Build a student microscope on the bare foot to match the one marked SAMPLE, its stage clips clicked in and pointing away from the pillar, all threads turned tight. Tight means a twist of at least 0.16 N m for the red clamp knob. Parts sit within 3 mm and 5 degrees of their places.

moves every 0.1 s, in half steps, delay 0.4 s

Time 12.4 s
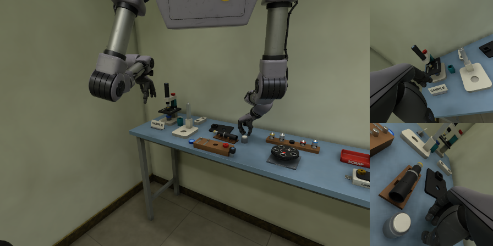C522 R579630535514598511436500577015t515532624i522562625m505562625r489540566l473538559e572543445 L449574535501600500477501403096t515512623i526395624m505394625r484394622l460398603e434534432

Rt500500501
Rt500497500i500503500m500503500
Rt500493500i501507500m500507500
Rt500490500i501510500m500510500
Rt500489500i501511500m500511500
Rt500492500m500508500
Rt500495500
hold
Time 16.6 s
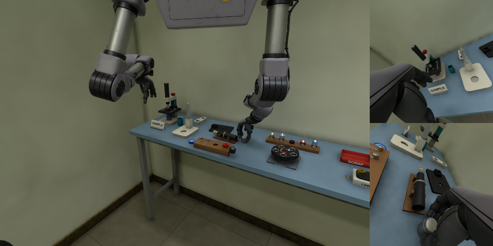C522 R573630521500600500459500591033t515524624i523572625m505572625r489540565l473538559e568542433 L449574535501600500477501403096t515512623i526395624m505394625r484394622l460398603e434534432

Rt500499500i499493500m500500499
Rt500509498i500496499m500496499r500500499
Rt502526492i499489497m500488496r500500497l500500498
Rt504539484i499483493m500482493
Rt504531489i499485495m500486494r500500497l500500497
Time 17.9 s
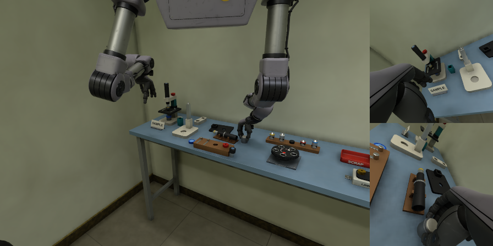C522 R573630521500600500459500591025t514527624i522567625m505568625r489540560l473538555e568542433 L449574535501600500477501403096t515512623i526395624m505394625r484394622l460398603e434534432

R505454448500458500500t504532487i499483494m500483493r500501498l500501498
R508464425500450500500t505534486i499482494m500482492l500501498
R509480417500448500500r500501499
R507490419500452502500l500501499
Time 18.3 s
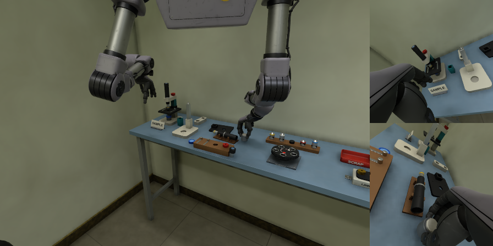C522 R573626521500600500452500588025t515527624i522567625m505568625r488541558l473538554e569541431 L449574535501600500477501403096t515512623i526395624m505394625r484394622l460398603e434534432

R506494430498460502500t504533487m500483493r500501500
R505496442498468500500
R503496456500476500500
R503498478500486502500t504532487i499483494
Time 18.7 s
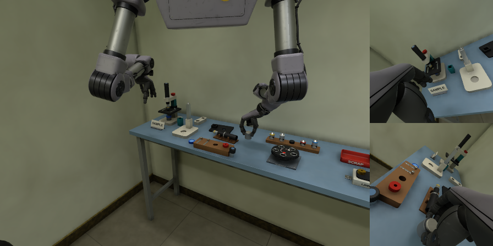C522 R575618504501600501422500563025t515527624i522567625m505567625r488542556l472539551e580537418 L449574535501600500477501403096t515512623i526395624m505394625r484394622l460398603e434534432

R502500494
hold
hold
hold
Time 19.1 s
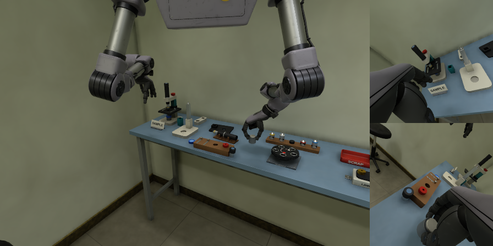C522 R575617493500600501410500544025t515527624i522567625m505567625r488543556l472540551e584534413 L449574535501600500477501403096t515512623i526395624m505394625r484394622l460398603e434534432

hold
B500500502
B500500508
B500499517
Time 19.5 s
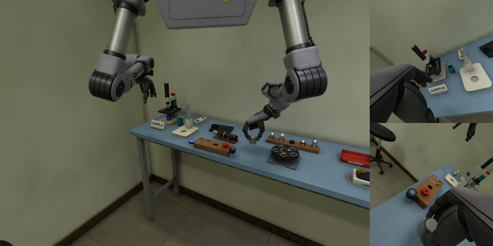C522 R576617492500600500410500543025t515527624i522567625m505567625r488543556l472540551e584534413 L449574535501600500477501403096t515512623i526395624m505394625r484394622l460398603e434534432

B501498527
B502498536
B502497544
B502497552
B502496559
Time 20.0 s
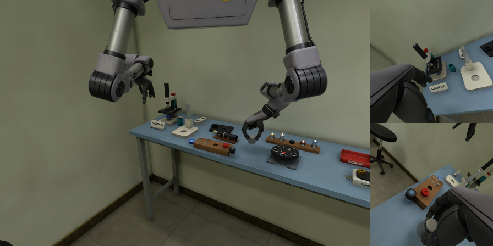C522 R574617495500600500408500540025t515527624i522567625m505567625r488543556l472540551e586534417 L446574533501600500481501402096t515512623i526395624m505394625r484394622l460398603e435534428

B502496564
B503496571
B503496574
B503495576
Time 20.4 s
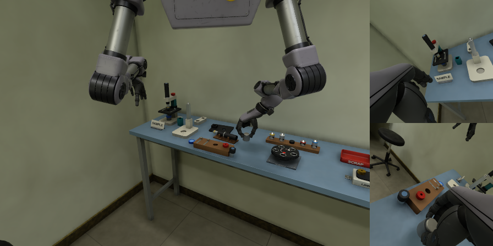C522 R569617502500600500404500529025t515527624i522567625m505567625r488543556l472540551e590534425 L437574524501600501492501400096t515512623i526395624m505394625r484394622l460398603e438533420

B503495578
B503495581
B503495581
B503495578
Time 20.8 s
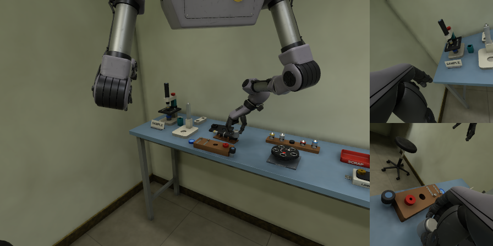C522 R558617513500600500400500508025t515527624i522567625m505567625r488543556l472540551e594534442 L424574507501600501514501401096t515512623i526395624m505394625r484394622l460398603e447533405

B503495577
B503496573
B503496570
B503496565
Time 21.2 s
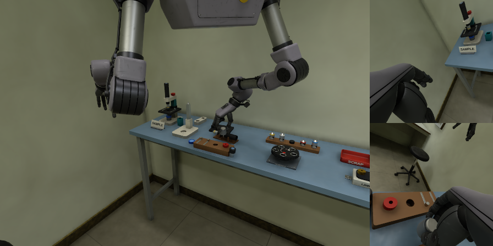C522 R543617522500600500401500484025t515527624i522567625m505567625r488543556l472540551e595534463 L414574485501600501537501407096t515512623i526395624m505394625r484394622l460398603e461533391

B502496558
B502497552
B502497543
B501498535
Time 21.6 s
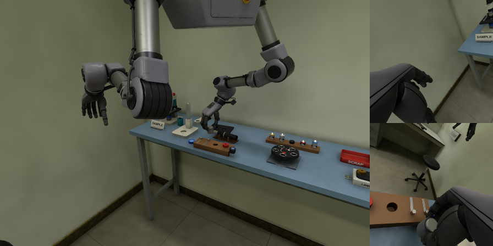C522 R525617528500600500408500460025t515527624i522567625m505567625r488543556l472540551e590534485 L410574459501600501559501419096t515512623i526395624m505394625r484394622l460398603e481533380

B501498527
R502500499 B501499518
B500500508
hold
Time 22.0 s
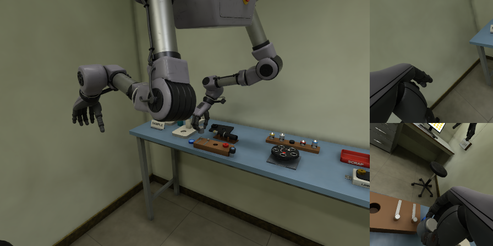C522 R515617529500600500415500448025t515527624i522567625m505567625r488543556l472540551e586534494 L411574446500600501570501428096t515512623i526395624m505394625r484394622l460398603e490533377

hold
hold
Rt505532488i499484495m500483492
hold
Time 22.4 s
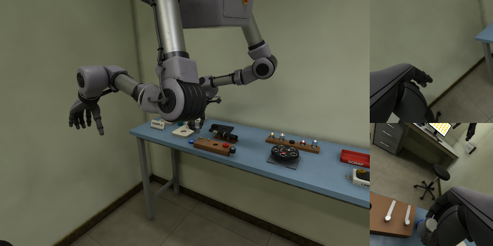C522 R510617529500600500418500443025t515527624i522567625m505567625r488543556l472540551e584534498 L411574440500600501574501432096t515512623i526395624m505394625r484394622l460398603e494533376

hold
R499484503500484500500
R500470507500466500500
R491474520500456500500
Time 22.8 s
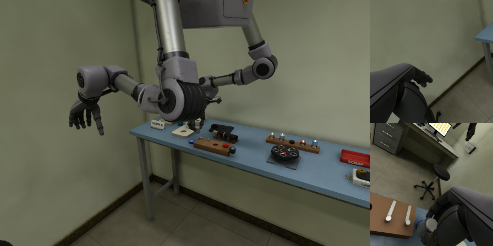C522 R511617529500600500418500443025t515527624i522567625m505567625r488543556l472540551e584534498 L411574440500600501574501432096t515512623i526395624m505394625r484394622l460398603e494534376

R484486527499450498500
R477496534499448498500
R472504537500448500500
R471510540500448500500
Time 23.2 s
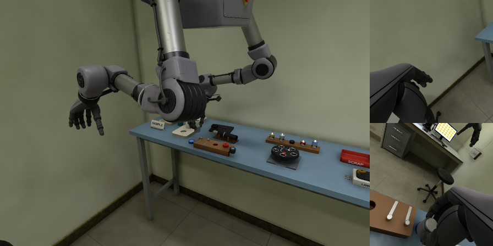C522 R511613530499600500428500430025t516527624i522567625m505567624r488543556l472540551e582536503 L411574440500600501574501432096t515512623i526395624m505394625r484394622l460398603e494534376

R469512541502446499500
R468514542502446499500
R467516541499448498500
R466516543499448498500
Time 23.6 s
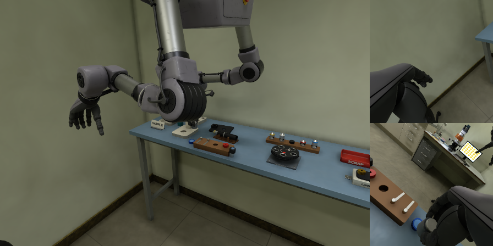C522 R506613538499600500461500408025t516527624i522567625m505567624r488543556l472540551e566541512 L411574440500600501574501432096t515512623i526395624m505394625r484394622l460398603e494534376

R468516542502450499500t503532487
R470516538502452499500
R474516533502458499500
R480520527502468499500
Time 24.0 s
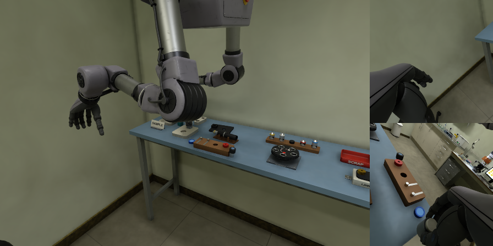C522 R500616546500600499496499400025t516527624i522567625m505567624r488543556l472540551e550543517 L411574440500600501574501432096t515512623i526395624m505394625r484394622l460398603e494534376

R486524519502476499500
R492516510500486500500
hold
R503500501
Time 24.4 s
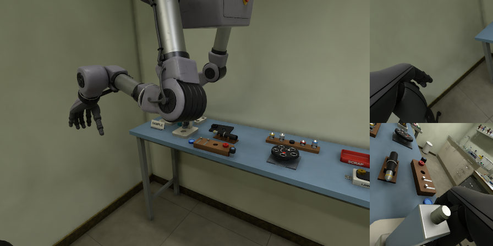C522 R493620555500600500533499406025t516527624i522567625m505567624r488543556l472540551e528539524 L411574440500600501574501432096t515512623i526395624m505394625r484394622l460398603e494534376

hold
R500502500
R501512502499500503500
R502520503498500504500
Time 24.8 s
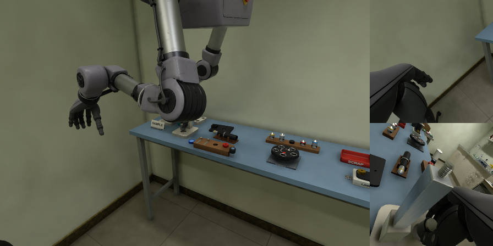C522 R491622557500600499542499409025t516527624i522567625m505567624r488543556l472540551e524538526 L411574440500600501574501432096t515512623i526395624m505394625r484394622l460398603e494534376

R502520503
R498518501
R499516498
R502514499
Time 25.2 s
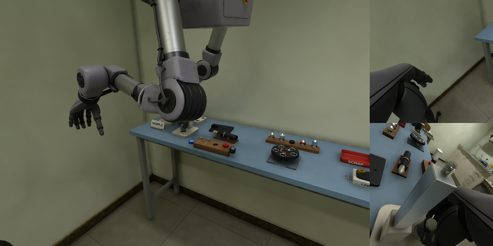C522 R491624557499600499542499409025t516527624i522567625m505567624r488543556l472540551e523538527 L411574440500600501574501432096t515512623i526395624m505394625r484394622l460398603e494534376

R501508502
R500502500
hold
Rt503533487
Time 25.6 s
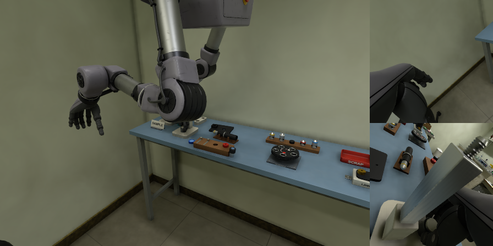C522 R491628557499600498541499409025t515527624i522567625m505567624r488543556l472540551e521537528 L411574440500600501574501432096t515512623i526395624m505394625r484394622l460398603e494534376

R500502500t502525492i499487497m500487495
Rt500509498i500496499m500495499
Rt500499500i500501500m500499500
Rm500500499
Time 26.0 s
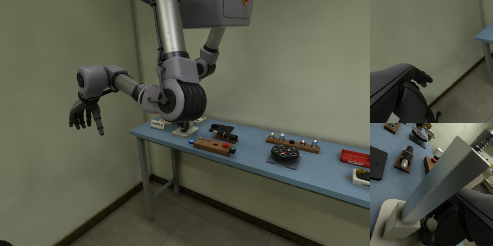C522 R491629557499600499541499409025t515527624i522567625m505567624r488543556l472540551e520536529 L411574440500600501574501432096t515512623i526395624m505394625r484394622l460398603e494534376

Rt500499500m500500499
Ri500501500m500501500
Rt500498500i500503500m500503500
Rt501493500i501507500m500507501r500499503l500499502
Rt500492500m500508501r500499505l500498505
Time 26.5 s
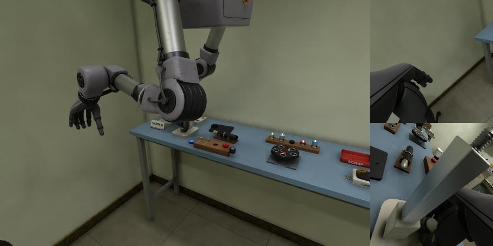C522 R491629557499600498541499409029t515525624i522569625m505569625r488543556l472540551e520536529 L411574440500600501574501432096t515512623i526395624m505394625r484394622l460398603e494534376

Rt500495500i500503500m500504501r500499505l501498506
R500496500500502500500t500499500r500499505l500499505
R502470499498514501500t500498500i500502500m500502500r500499505l500500504
R503440493498528504500m500501500r500499504
R511424476499538506500r500499503
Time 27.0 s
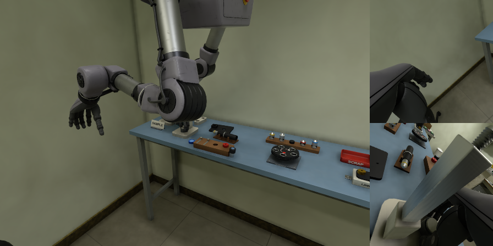C522 R491629557499600498541499409041t515519624i523575626m505575625r488542558l473539553e520536529 L411574440500600501574501432096t515512623i526395624m505394625r484394622l460398603e494534376

R518422458499544506500
R523434443499548506500
R525450436499550506500
R524478434499550506500
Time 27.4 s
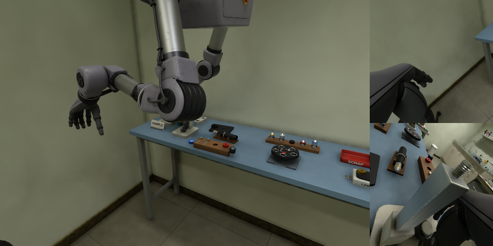C522 R491622557497600498531499405046t515516624i523577626m505578626r489541565l473538559e528539526 L411574440500600501574501432096t515512623i526395624m505394625r484394622l460398603e494534376

R522504438500548507500
R521526444500548507500
R520540449502548506500
R517544456502542506500
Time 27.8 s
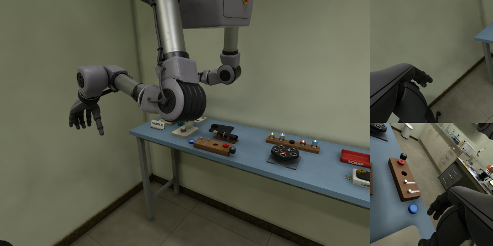C522 R496608546493600501497501400047t515516624i523578626m505578626r489540566l473538559e552543516 L411574440501600501574501432096t515512623i526395624m505394625r484394622l460398603e494533376

R514544463502536506500
R509544473502528503500
R507542481503518501500
R503524491501508502500
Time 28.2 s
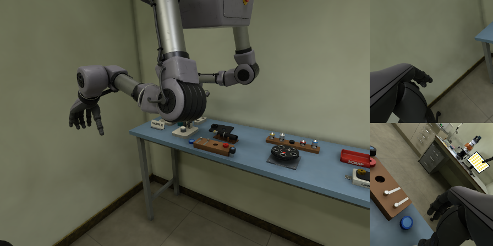C522 R501614532490599505458500409047t515516624i523578626m505578626r489540566l473538559e570540501 L411574440500600501574501432096t515512623i526395624m505394625r484394622l460398603e494534376

hold
R501500502500500500500
hold
R500504500
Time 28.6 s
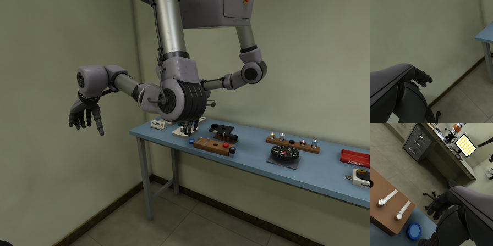C522 R503622527489599508442501418047t515516624i523578626m505578626r489540566l473538559e572539496 L411574440500600501574501432096t515512623i526395624m505394625r484394622l460398603e494534376

R500520500
R500536500
R498540501
R500536500t500502500i500498500m500498500
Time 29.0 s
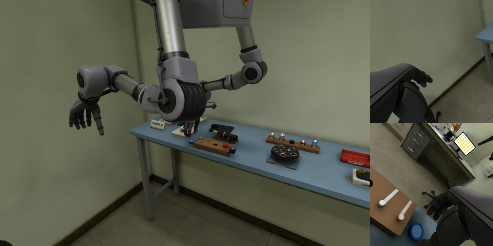C522 R503623527489599509442500419047t515516624i523578626m505578626r489540566l473538559e572539496 L411574440500600501574501432096t515512623i526395624m505394625r484394622l460398603e494534376

R500528500t500504500m500498499
R500520500t501512498i500494499m500494498r500500498l500500499
Rt500501500i500499500m500499500r500499500l500499500
Rt500499500r500500501
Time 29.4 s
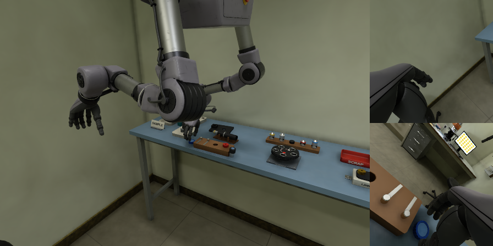C522 R503630527489599508442500419047t515516624i523578626m505578626r489540566l473538559e568540498 L411574440500600501574501432096t515512623i526395624m505394625r484394622l460398603e494534376

Rr500500501l500500501
Rt500502500i500496500m500497500
Rt500504500i500495500m500495500
Ri499495500m500495500
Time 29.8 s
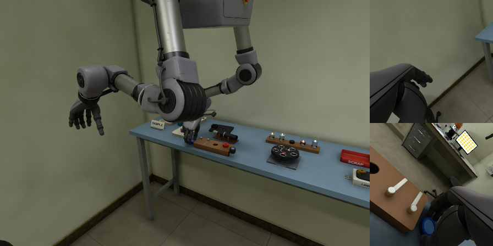C522 R503634527489599508442500419035t516523623i523573625m505573624r489540565l473538559e567541499 L411574440500600501574501432096t515512623i526395624m505394625r484394622l460398603e494534376

Rt500504500i500495500m500495500
Ri500496500m500495500
Rt500506499i500496499m500497499
R500502500t502523494i499489497m500490496r500500497l500500498
